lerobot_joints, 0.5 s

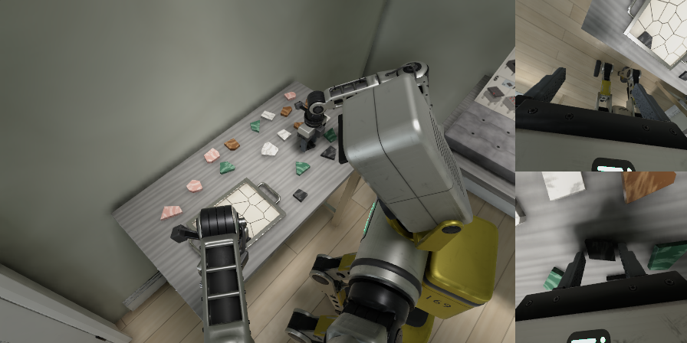R joints 91 79 -114 105 84 -68 43, 372 -404 823, 0 0 -100, -26 -97 0, 55. L joints -28 131 46 121 -54 81 -126, 340 218 1081, 0 0 -100, 0 -100 0, 110. Torso joints 395. Base. Camera 179 394 1766, 26 -51 -82, -89 -46 0
{"right_j1.pos": 90.6, "right_j2.pos": 78.6, "right_j3.pos": -113.6, "right_j4.pos": 105.1, "right_j5.pos": 83.7, "right_j6.pos": -67.9, "right_j7.pos": 42.7, "right_grip.pos": 50, "left_j1.pos": -27.5, "left_j2.pos": 130.6, "left_j3.pos": 46.1, "left_j4.pos": 121.3, "left_j5.pos": -54.1, "left_j6.pos": 80.9, "left_j7.pos": -126.3, "left_grip.pos": 100, "t1.pos": 395.5, "forward.pos": 0.0, "left.pos": 0.0, "turn_left.pos": 0.0}

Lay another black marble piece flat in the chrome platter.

{"right_j1.pos": 91.1, "right_j2.pos": 79.1, "right_j3.pos": -113.0, "right_j4.pos": 105.7, "right_j5.pos": 83.9, "right_j6.pos": -68.9, "right_j7.pos": 42.6, "right_grip.pos": 28, "left_j1.pos": -27.5, "left_j2.pos": 130.5, "left_j3.pos": 46.1, "left_j4.pos": 121.3, "left_j5.pos": -54.1, "left_j6.pos": 80.9, "left_j7.pos": -126.3, "left_grip.pos": 100, "t1.pos": 395.5, "forward.pos": 0.0, "left.pos": 0.0, "turn_left.pos": 0.0}
